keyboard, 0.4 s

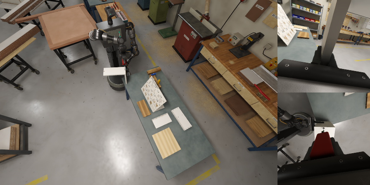R -152 1132 1071, 0 100 0, 34 0 -94, 42. L -150 1450 1082, 9 0 -100, -100 1 -9, 16. Base. Camera 1575, 3 88 48, 100 -4 0

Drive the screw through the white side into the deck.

R> f3 x10 L> x16
